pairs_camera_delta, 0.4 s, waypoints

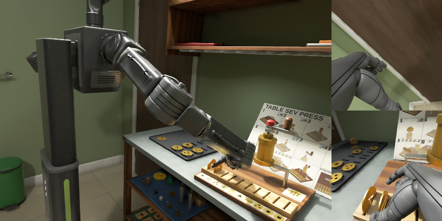R 209 201 851, -50 53 68, 75 -12 65, 42, tips 12 2 104, 13 76 105, 5 38 55, -9 36 48, -19 35 44. L -465 -342 1527, 11 85 52, -46 51 -73, 81, tips 13 10 103, 18 -89 104, 3 -90 105, -11 -90 102, -24 -88 86. Base. Camera 1304, 6 -97 -24

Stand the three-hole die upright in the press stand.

R: position x=+1 y=-23 z=-6 rotation rx=+0.1 ry=-0.1 rz=+0.1 grip=+1 thumb thumb_x=+0 thumb_y=+0 thumb_z=+0 index index_x=+0 index_y=+1 index_z=+0 middle middle_x=+0 middle_y=-1 middle_z=+7 ring ring_x=+0 ring_y=-1 ring_z=+7 little little_x=+0 little_y=-1 little_z=+4 | L: position x=+0 y=+0 z=+0 | base forward=+0 left=+0 turn_left=+0.0
